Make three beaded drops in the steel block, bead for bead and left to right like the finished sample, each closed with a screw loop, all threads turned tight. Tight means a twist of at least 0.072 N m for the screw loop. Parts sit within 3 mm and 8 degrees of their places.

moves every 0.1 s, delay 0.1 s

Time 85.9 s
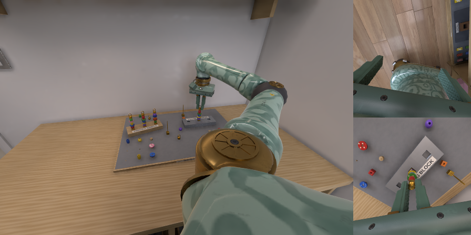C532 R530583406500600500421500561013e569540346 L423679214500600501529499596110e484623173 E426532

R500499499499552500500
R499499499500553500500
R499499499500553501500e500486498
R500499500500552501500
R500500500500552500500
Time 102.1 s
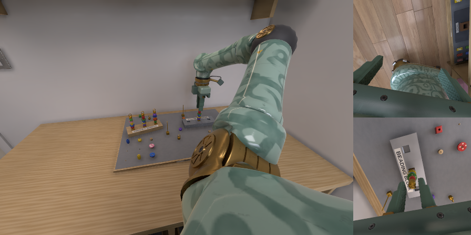C532 R530584406500600500522500402025e559508342 L423679214500600501529499596110e484623173 E426532

R501500500500447500500e515521502
R500500500500446500500
R500500500500446500500
R501499500501451500500
R500499500500470500500
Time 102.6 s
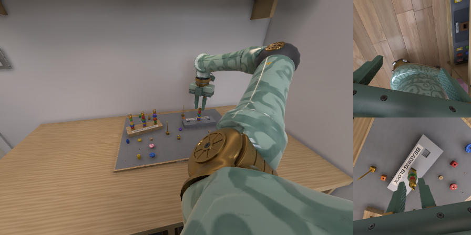C532 R530584406500600500597501475025e565519343 L423679214500600501529499596110e484623173 E426532

R500500499500490499500
hold
R501499500500500500500
hold
hold
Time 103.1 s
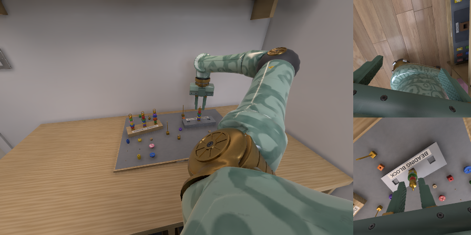C532 R530584406500600500599500485025e565519343 L423679214500600501529499596110e484623173 E426532

R500500499
R501500499500500500475
hold
hold
hold
R501499499500504500500
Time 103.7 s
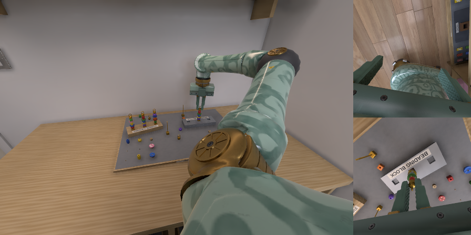C532 R530584406500600500599500485013e565519343 L423679214500600501529499596110e484623173 E426532

R501499499500523500500e498495499
R500500499500543500500
R500500500500552500500
R500499500500554500500
R500499500500554500500e488483499
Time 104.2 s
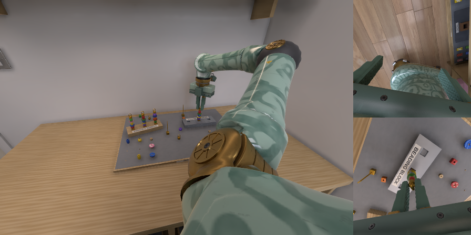C532 R530584406500600500562500421012e561512342 L424679214500600501529499596110e484623173 E426532

R500499499500554500500
R500499499500554500500
R500500499500550500513
R500500499500531500500
hold
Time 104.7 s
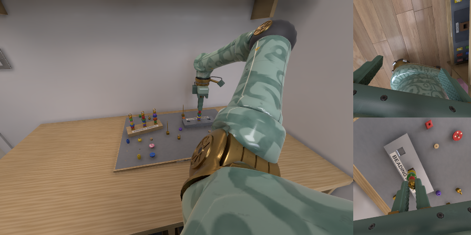C532 R530584406500600500481500402025e554503342 L424679214500600501529499596110e484623173 E426532

R501499500
R501499500500500500500
hold
hold
R500484500500499500500
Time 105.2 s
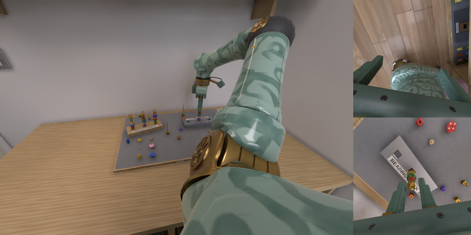C532 R530584406500600500477500403025e554503342 L423679214500600501529499596110e484623173 E426532

R499469501500495500500
R494470505500480500500e506507502
R488478511500463500504e508522511
R486489516500455500500e502525516
R485497515500453500500e496525518
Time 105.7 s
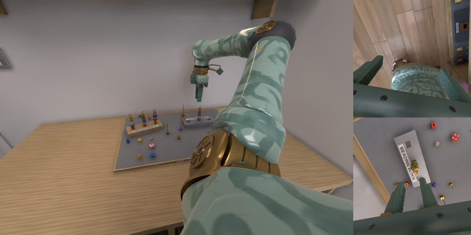C532 R526571410500600500525500403029e555508344 L423679214500600501529499596110e484623173 E426532

R485500514500454500500e493525517
R485500515500453500500e491525516
R485500515500453500500e488524517
R485500514501454500500e487525516
R485502514501454500500
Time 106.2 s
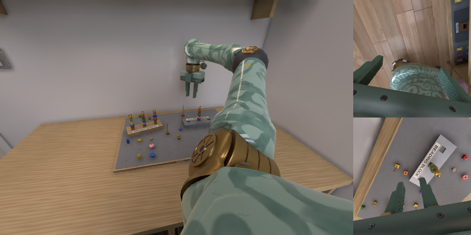C532 R517572418500600500591500459029e550522354 L423679214500600501529499596110e484623173 E426532

R485506515501453499500
R486514515501453499500
R487523514500457500500
R490536509500470500500
R495545504500485500500
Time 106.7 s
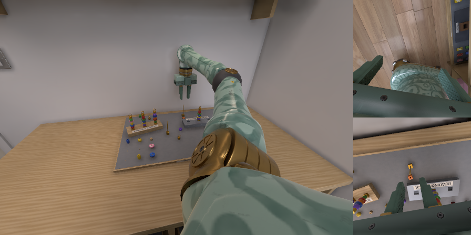C532 R510585426500600499592500539029e540537360 L424679214500600500529499596110e484623173 E426532

R499540502501495500500
R500531500501499500500
R500517500
R500505500
hold
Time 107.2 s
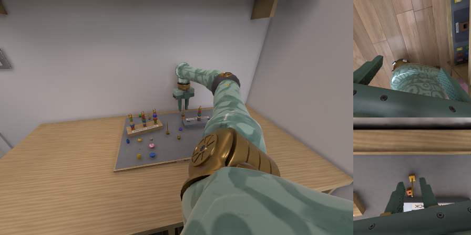C532 R510597426500600500591500541029e540538360 L423679214500600501529499596110e484623173 E426532

hold
R501509499500504500500
R501518498500507500500
R500517499
R500512500
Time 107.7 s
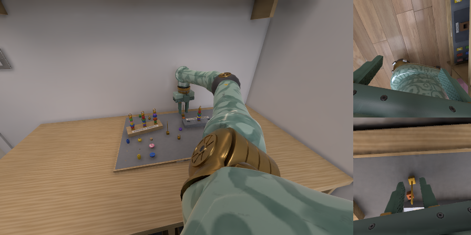C532 R510603426500600500594500535029e540539360 L423679214500600501529499596110e484623173 E426532

hold
hold
R500499499
R500500499500500500471
hold
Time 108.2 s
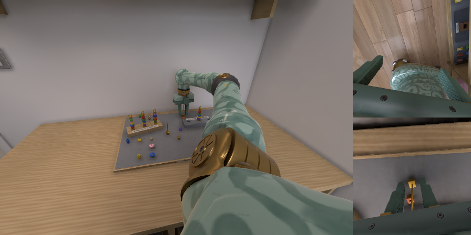C532 R510604426500600500594500535028e540539360 L423679214500600501529499596110e484623173 E426532

hold
hold
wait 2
R501485498500496500500
R502472494500489500500
R504474485500475500500
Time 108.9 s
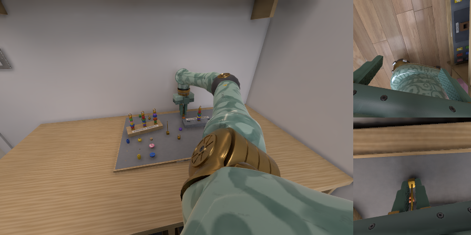C532 R510598425500600500591500542013e542536359 L424679214500600500529499596110e484623173 E426532

R507484477500461500500
R508493474499456500500
R508498474499455500500
R507500474499454500500
R507500474499455500500
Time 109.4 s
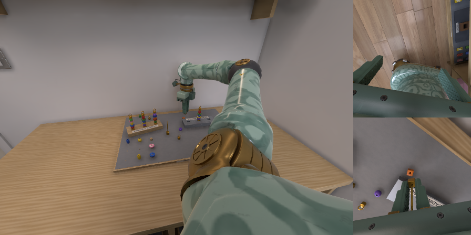C532 R514594411500600500531500595013e555526352 L423679214500600501529499596110e484623173 E426532

R507503476500459500500e520500489
R506505480500465500500
R503503489499479500500
R501501497
R500500499
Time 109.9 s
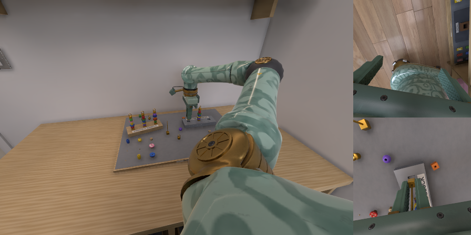C532 R516595403500600500481500598013e561526349 L423679214500600501529499596110e484623174 E426532

hold
R500500500
R501505500
R501509501
R500508501
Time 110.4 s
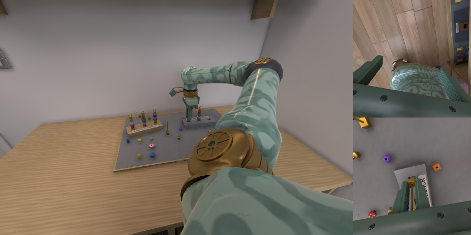C532 R516598403500600500481500598013e561526349 L424679214500600501529499596110e484623173 E426532

R499506500
R500505499
R500506499
R499505500
hold
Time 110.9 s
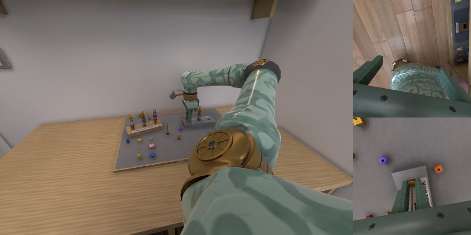C532 R516601404500600500481500598013e561527349 L423679214500600501529499596110e484623174 E426532

hold
R499501499500500500513
hold
hold
hold
R501489500
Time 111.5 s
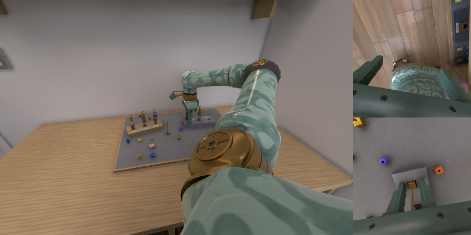C532 R516601403500600500481500598026e561527349 L424679214500600501529499596110e484623173 E426532

R501472500
R500460500
R500457500
R501457500e501490496
R501457500
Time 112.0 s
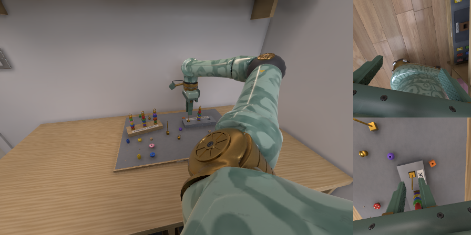C532 R516581403500600500481500598026e562521347 L424679214500600501529499596110e484623173 E426532

R500467499
R500485499
hold
hold
hold
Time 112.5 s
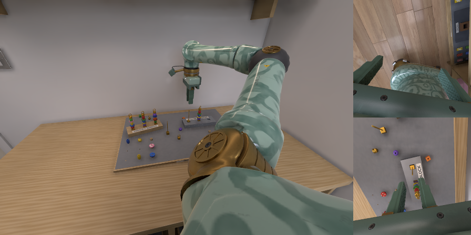C532 R516573403500600500481500598026e561519346 L423679214500600500529499596110e484623173 E426532

hold
B504503495
B510507487
B516511479
B521514473
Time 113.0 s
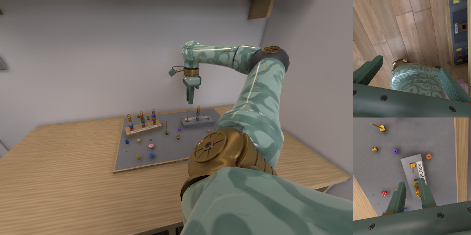C532 R516573403500600500481500598026e561519347 L423679214500600501529499596110e485623173 E426532

R500499500 B526517467
B528518465
B527518465
B525516467
B523514471
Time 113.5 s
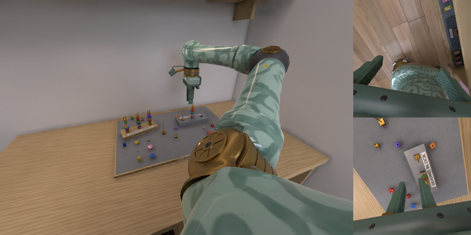C532 R516573403500600500481500598026e561519347 L423679214500600501529499596110e486623174 E426532

B518512478
B511508486
hold
hold
hold
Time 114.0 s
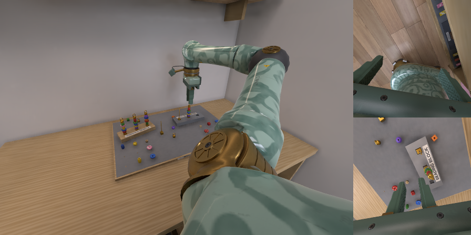C532 R516573403500600500481500598026e561519346 L423679214500600500529499596110e483623173 E426532

hold
hold
R516500497500509500500
R534500495500519500500
R546499492500525500500
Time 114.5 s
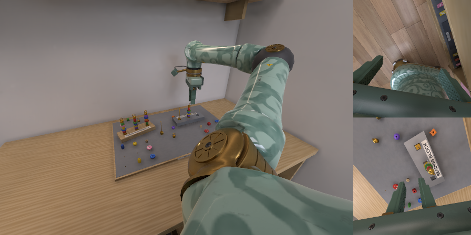C532 R523573402500600500495500600026e565516342 L423679214500600501529499596110e484623173 E426532

R551499491500528500504
R553502491500529500500
R553506492500529500500
R549516492500527500500e517502482
R542528493500523500500
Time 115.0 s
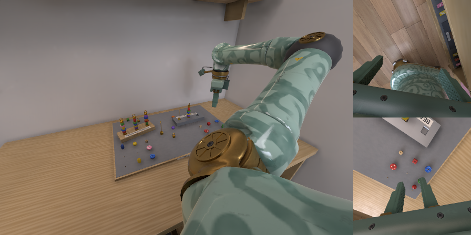C532 R554578397500600500551500586030e575512329 L423679214500600501529499596110e484623174 E426532

R530539495500517500500
R519544497500511500500
R509541499
R503532500500501499500
R500517500
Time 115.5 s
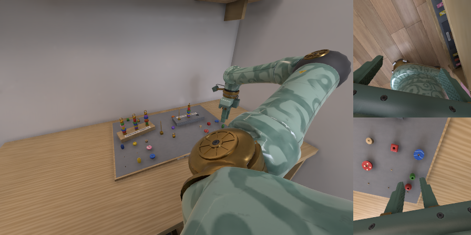C532 R561598396500600500563500578030e579520329 L423679214500600501529499596110e484623173 E426532

R499504499500500500500
hold
hold
R501510501
R501520501
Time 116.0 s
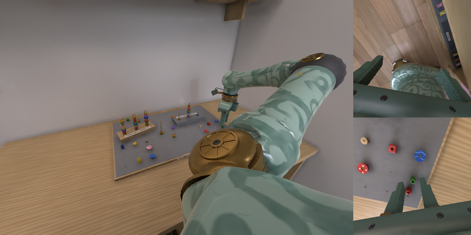C532 R561601396500600500563500578030e579522330 L423679214500600501529499596110e484623174 E426532

R500519501
R500513500
R500506499
hold
hold
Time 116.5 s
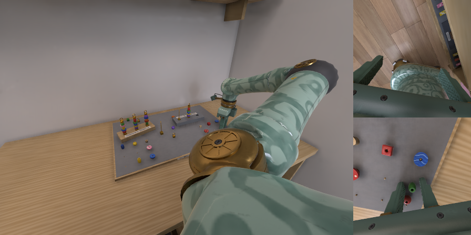C532 R561606396500600500563500578029e579524332 L423679214500600501529499596110e484623174 E426532

R500502500500500500470
hold
hold
hold
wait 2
R500486500
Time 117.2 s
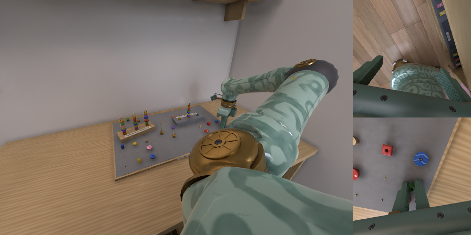C532 R561606396500600500563500578012e579524332 L423679214500600501529499596110e484623174 E426532

R500469501e501488493
R498455500e499482493
R493449500500499500500e495478494
R483451503500497500500e490478499
R472457506499495500500e485481506
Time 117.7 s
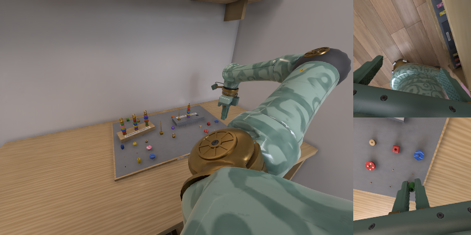C532 R557584397500600501561499579012e577514329 L423679214500600501529499596110e484623174 E426532

R461468508499493500500e481487513
R452480510500492500500
R448491511500491500500
R447497511500491501500
R447499511500491501500
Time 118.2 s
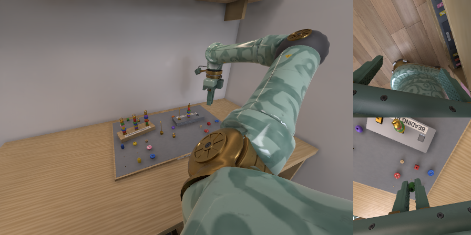C532 R535574402501600500550500586012e565510339 L424679214500600500529499596110e484623173 E426532

R447500511501490500500
R448501510501490500500
R451504510500492501500
R466512507500494501500
R480519504501496501500
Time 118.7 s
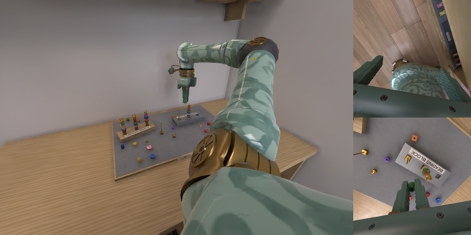C532 R507576408500600499535501594012e550516351 L424679214500600500529500596110e484623173 E426532

R492513502
R498504500
hold
hold
hold
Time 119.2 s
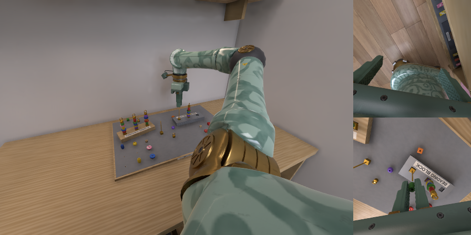C532 R504580409500600500533500594012e550518353 L423679214500600501529499596110e484623173 E426532

hold
R501499500
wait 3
R501505500
R502510499
R502510499
R500507500
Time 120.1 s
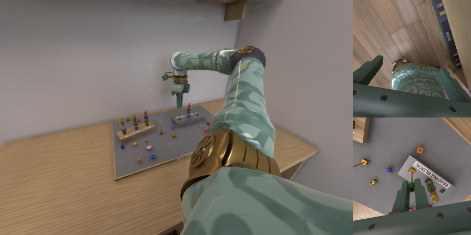C532 R504584409500600500533500594012e550519353 L423679214500600501529499596110e484623173 E426532

R500505500
R500506500
R500515500
R500524500
R500528500
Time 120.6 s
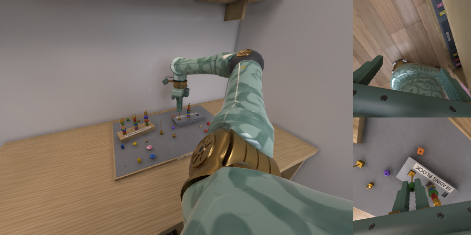C532 R504591409500600500533500594012e550522354 L424679214500600501529499596110e484623173 E426532

R501527500
R501519499
R500509499
hold
R501500500
